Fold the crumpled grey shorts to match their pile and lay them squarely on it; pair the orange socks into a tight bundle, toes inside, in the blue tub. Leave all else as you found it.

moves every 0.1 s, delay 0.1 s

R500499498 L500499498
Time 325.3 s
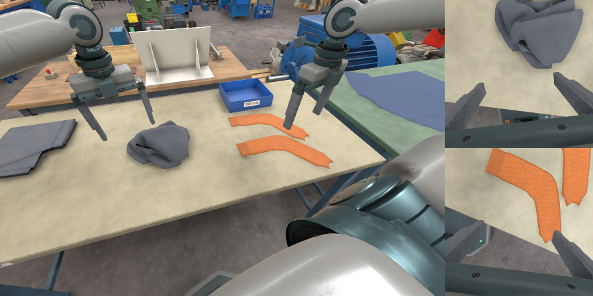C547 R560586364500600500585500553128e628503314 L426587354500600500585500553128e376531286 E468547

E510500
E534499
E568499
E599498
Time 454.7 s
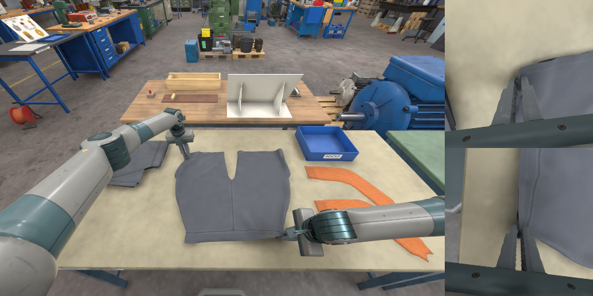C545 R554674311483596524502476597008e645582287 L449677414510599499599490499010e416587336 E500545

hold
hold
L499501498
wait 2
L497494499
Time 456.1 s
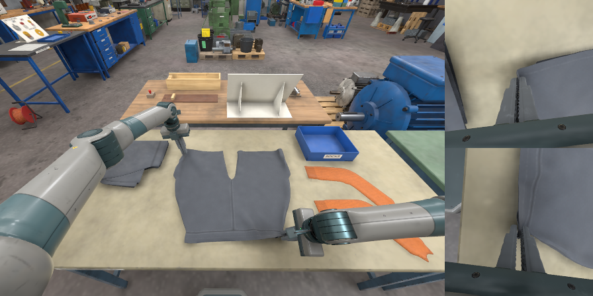C545 R554674310483596524502476597008e645582287 L445669416518598499598482499003e411584336 E500545

hold
hold
L499498499
hold
hold
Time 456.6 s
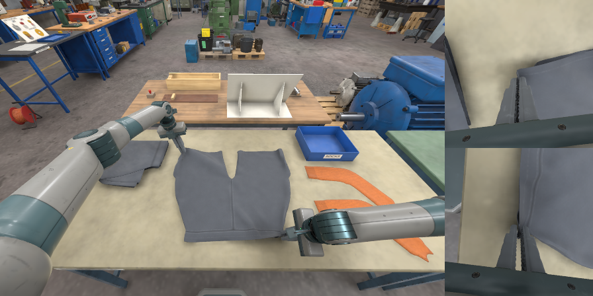C545 R554674310483596524502476597008e645582287 L444668416520598500598480499003e410584335 E500545

hold
hold
L499498499
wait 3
L500503497500500493500
L501506495500500486500
L502510494500500481500
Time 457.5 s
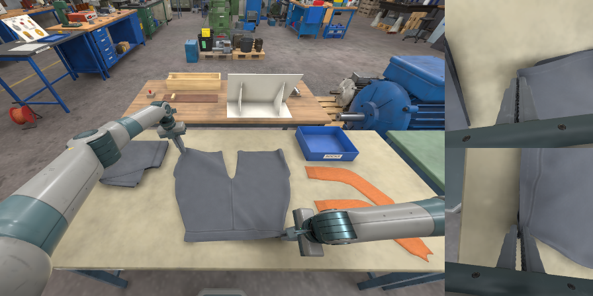C545 R554674310483596524502476597008e645582287 L445669416528596499596472499003e409585335 E500545

L502510494500500479500
L503510494500500478500
L503509494500500479510
L502506494500500484508
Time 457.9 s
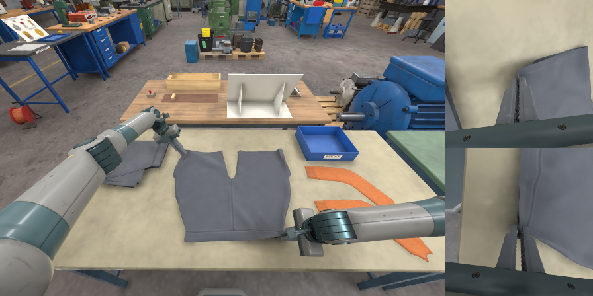C545 R554674310483596524502476597008e645582287 L446673415548588499588452499013e410590333 E500545

L501502495500500491509
hold
L498496496500500500515
L493489495500500504500
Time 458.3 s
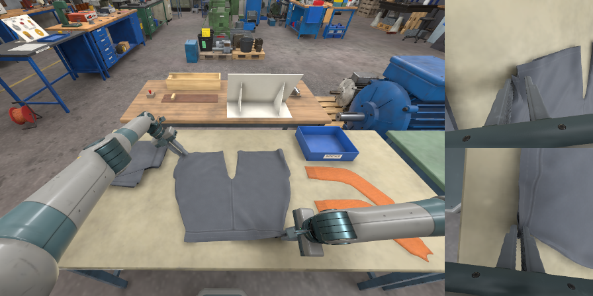C545 R554674310483596524502476597008e645582287 L446674415554584499584445499028e414590334 E500545

L488483494501500508506e461494491
L485477493501500511500
L483474492501500512506
L483474491500500513500
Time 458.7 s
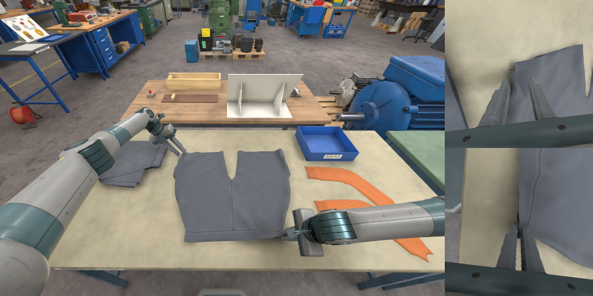C545 R554674310483596524502476597008e645582287 L442668413545589500589455499040e401588331 E500545

L484474493500500513500
L488480495
L493488496500500505500
hold
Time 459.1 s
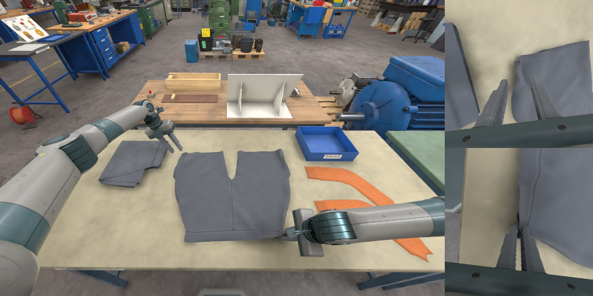C545 R554674310483596524502476597008e645582287 L437662412535594500594465499040e394583330 E500545

L499498498
hold
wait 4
L501498499
hold
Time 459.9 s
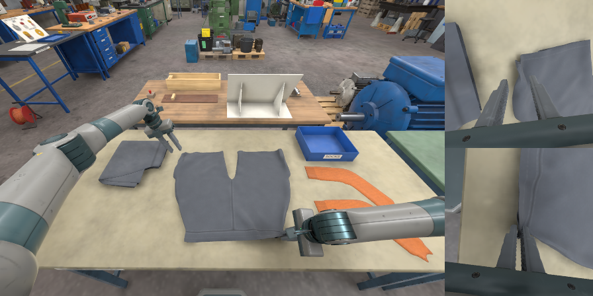C545 R554674310483596524502476597008e645582287 L437661412534594500594466499040e394583330 E500545

hold
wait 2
R498499499
R497499499 B500498499
R495499499500499500500 B501497498
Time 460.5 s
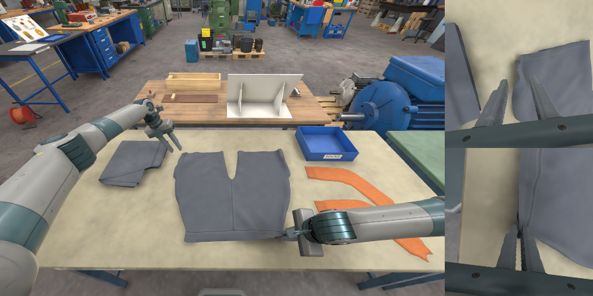C545 R554674310483596524502476597008e645582287 L438661412534594500594466499040e395583330 E500545

R493500499 B501496497
R491500500 B501495496
R488499500500499500500 B501494495
R485499500500498500500 L500499498 B502493494
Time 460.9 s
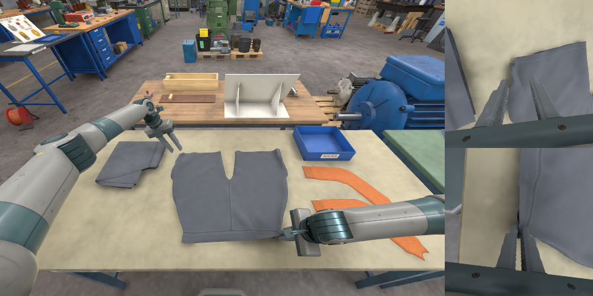C545 R551674311483596524501476597008e643584290 L438661412534594500594466499040e394583330 E500545

R483499500 B502491493
R481499500500498500500 B502490493
R480499500500498500500 B502490492
R477499499500498500500 B503489491
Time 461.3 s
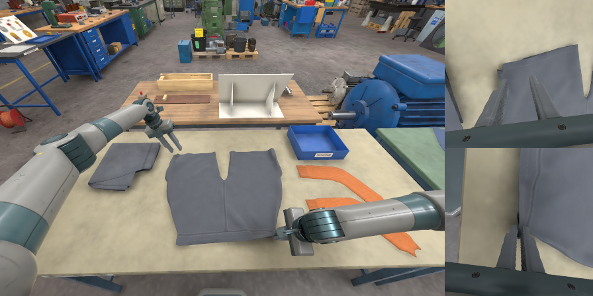C545 R545674311482596523499476597008e638587295 L437661412534594500594466499040e394583330 E500545

R475499499500498500500 B503488490
R474500499500497500500 B503487490
R472500499500497500500 B503486489
R471499498500497500500e473510525 B503485489
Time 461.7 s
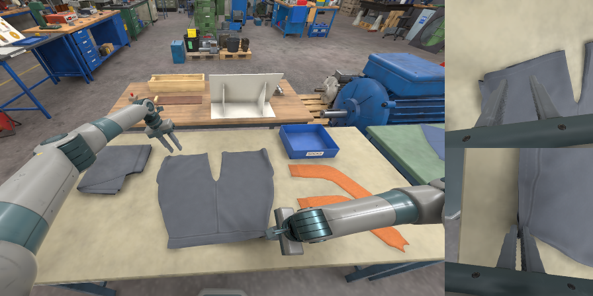C545 R537674311482596523496476597008e632591301 L438661412534594500594466499040e395583330 E500545

R470499498500497500500 B503485489
R469499498500497500500 B503485488
R467499498500497500500 B503485487
R466499498500497500500 B503484487
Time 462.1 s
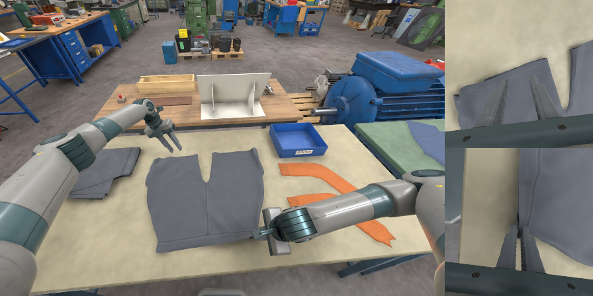C545 R526674311481596522492476597008e621594309 L438661412534594500594466499040e393583329 E500545

R466499497500496500500 B503483487
R466499497500496500500 B504483487
R466499496500496500500 B504484487
R466499496500497500500 B504484487
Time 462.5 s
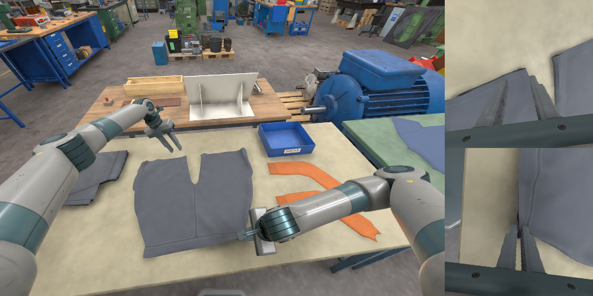C545 R516674310480596521489477597008e611599315 L437661412534594500594466499040e394583330 E500545

R466499496500497500500e465508517 B503484488
R467499495500497500500e465507516 B503484488
R467499495500496501500e465505514 B503484487
R467499495500496501500 B503484487
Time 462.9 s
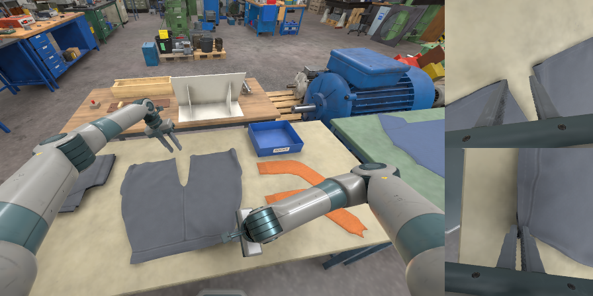C545 R504674309479596520485477596008e598602321 L438661412534594500594466499040e393583329 E500545

R469500496 B503485488
R470499495500497500500 B504485489
R471499494500497500500 B503486489
R472499494500497500500 B503487490
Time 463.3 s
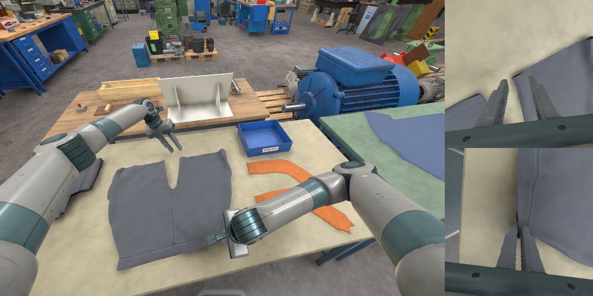C545 R495674308479596519482477596008e589604323 L438661412534594500594466499040e394583330 E500545

R474499494500497500500 B503488490
R475499495 B503488491
R477499495501498500500 B502489492
R479499495501498500500 B502490492
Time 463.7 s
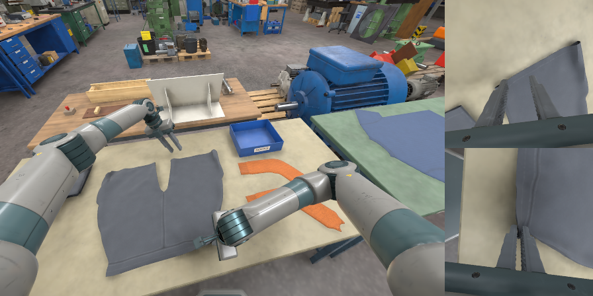C545 R487674307478596519479477595008e580606325 L438661412534594500594466499040e394583330 E500545

R481499495500498500500 B502491493
R483499496500498500500 B502492494
R485499497500498500500 B501493495
R488499497 B501495495
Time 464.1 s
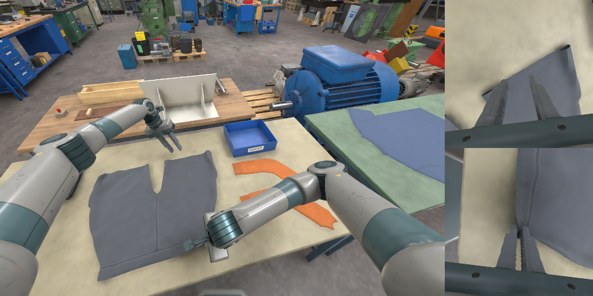C545 R481674306478596518477477594008e574607326 L438661412534594500594466499040e394583330 E500545

R490499496 B501496496
R492499497500499501500 B501497497
B500497499
R497500499
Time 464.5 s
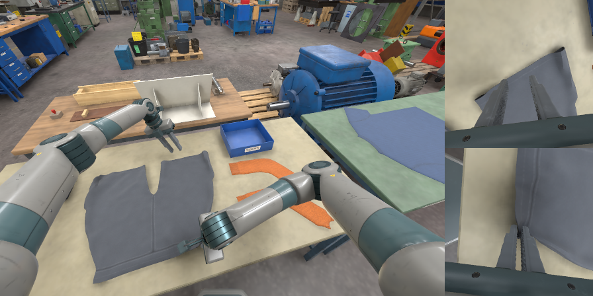C545 R479674305477596518476476594008e571607326 L438661412534594500594466499040e395583330 E500545

R499500498
hold
hold
hold
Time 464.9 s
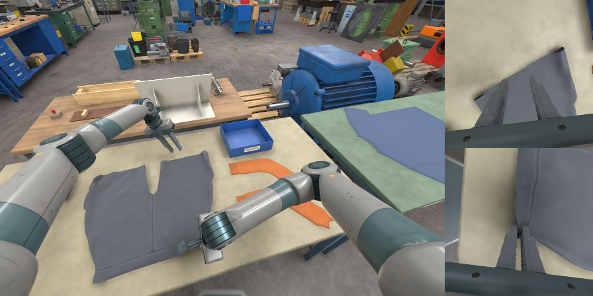C545 R478674305477596518476476594008e571608326 L438661412534594500594466499040e395583330 E500545

hold
R501499499500500500510 L507498499501499502500
R501499500500500500528 L512499500501498504503
L516499501501497506500
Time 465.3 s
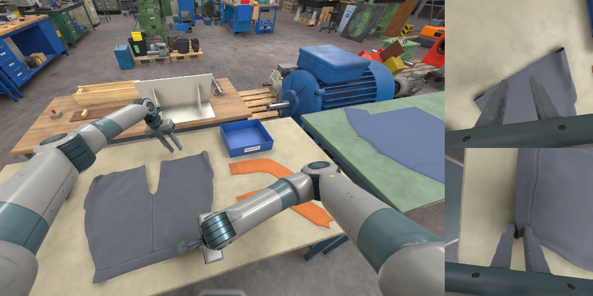C545 R478674305477596518476476594036e571608326 L440661412532595501595468500043e395583330 E500545

R502498500500500500504 L519499501501496507503
R505491500499501499500 L522499502502495508500
R507482500497502498504 L525498502502494510500
R509475500496502497500 L527498503503494510500
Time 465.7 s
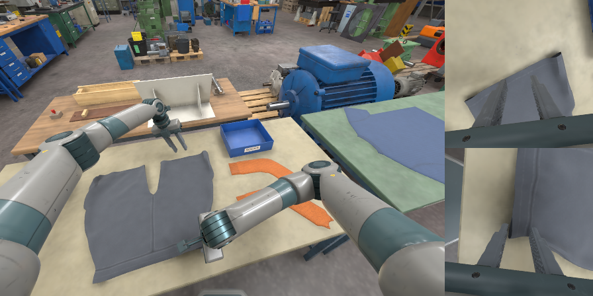C545 R479671305479596517477478595044e571606327 L446661413523597504597477505044e398582332 E500545

R510473500495504496500 L528499502503494511503
R509480500494514497500 L526500502502494510500
R506488499493525499503 L523500500502494509500
R504495498492533500500 L520500500501495508500
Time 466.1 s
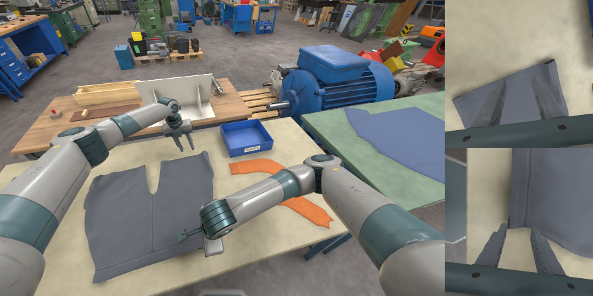C545 R482666305483598513488485598047e571604328 L453662414513599507599486510047e405580335 E500545

R503498498491537500500 L519500499501495507503
R502499498491539500500 L518500499501495507500
R502500498491539500504 L519500499501495507500
R502500498492539500500 L518500499501496507500e527496507
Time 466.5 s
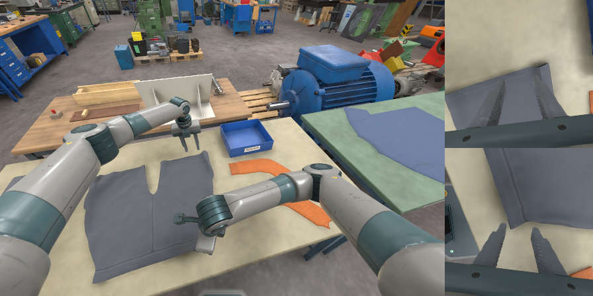C545 R482665305488599509535496594051e570611324 L460662414504600508599495516050e412580337 E500545

R502500498492539500500 L519500499501496507503e529496507
R503500498491539501500e501510493 L518500499502496507500e529496507
R502500498491539501503e503502498 L519500499502495507500
R502499499491539501500e504501499 L518500499501495507500
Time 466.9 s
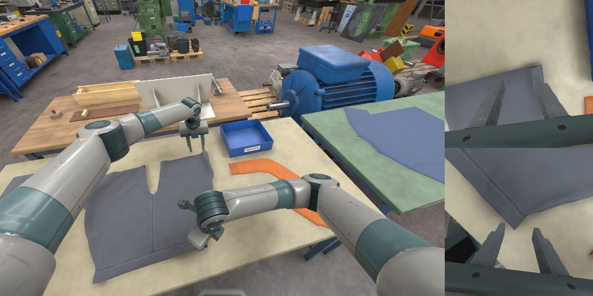C545 R483665305490599504571505570054e570615321 L466663414496599510598502521053e419578339 E500545

R501499498491539500500e504497502 L519500499501495507503
R501499498491539500500 L518500499501495507500
R501499498492537500500e505505495 L518500499501496507500
R501499498494526500500 L512499499501497505500
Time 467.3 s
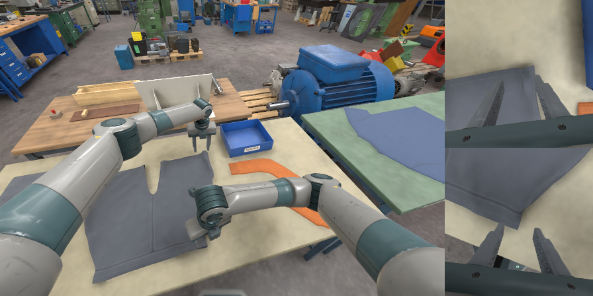C545 R483665305490600499592509538054e570616320 L471663414489599510596508526056e429578340 E500545

R501500498497515500503
hold
hold
L500499499
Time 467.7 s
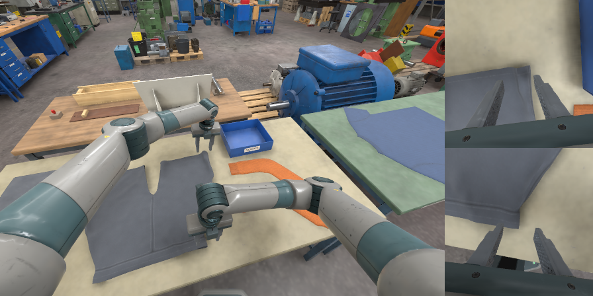C545 R483666304490599497596510525057e571618319 L472663414486598511596511527056e432578340 E500545

hold
R500499499
hold
L500499498
hold
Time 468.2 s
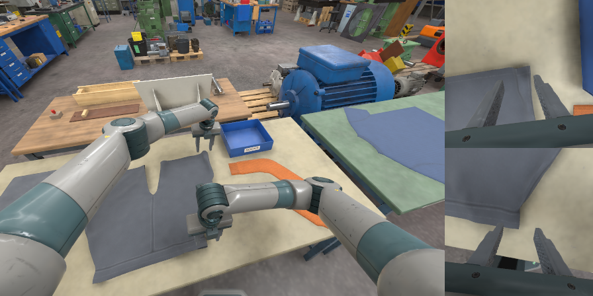C545 R483666304490599497596510525057e571618319 L473663414486598511596511527056e432578340 E500545

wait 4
R501499500
hold
hold
hold
R499508500500500500494 L505509502499500500497
